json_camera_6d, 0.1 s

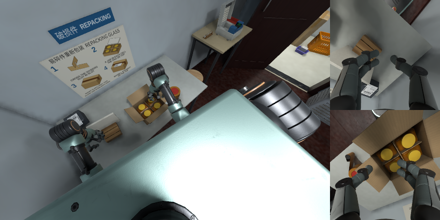R -51 -87 754, -2 42 91, -98 19 -11, 55, tips 0 -37 146, 12 35 146, -12 35 146. L -384 183 637, 0 44 90, -25 87 -43, 24, tips 0 21 144, 12 -21 146, -12 -20 146. Base. Camera 860, 0 -44 -90
{"right": {"position": [-0.051, -0.087, 0.754], "rotation": [0.216, 0.889, -0.403, -0.976, 0.187, -0.111], "gripper": 0.055, "thumb": [0.000, -0.037, 0.146], "index": [0.012, 0.035, 0.146], "middle": [-0.012, 0.035, 0.146]}, "left": {"position": [-0.384, 0.183, 0.637], "rotation": [0.968, 0.227, -0.110, -0.253, 0.869, -0.426], "gripper": 0.024, "thumb": [0.000, 0.021, 0.144], "index": [0.012, -0.021, 0.146], "middle": [-0.012, -0.020, 0.146]}, "base": [0.000, 0.000, 0.000]}

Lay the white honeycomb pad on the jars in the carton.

{"right": {"position": [-0.050, -0.090, 0.748], "rotation": [0.216, 0.888, -0.406, -0.976, 0.188, -0.109], "gripper": 0.055, "thumb": [0.000, -0.037, 0.145], "index": [0.012, 0.035, 0.146], "middle": [-0.012, 0.035, 0.146]}, "left": {"position": [-0.401, 0.148, 0.661], "rotation": [0.999, -0.030, 0.015, 0.034, 0.900, -0.434], "gripper": 0.028, "thumb": [0.000, 0.024, 0.146], "index": [0.012, -0.022, 0.146], "middle": [-0.012, -0.023, 0.147]}, "base": [0.000, 0.000, 0.000]}
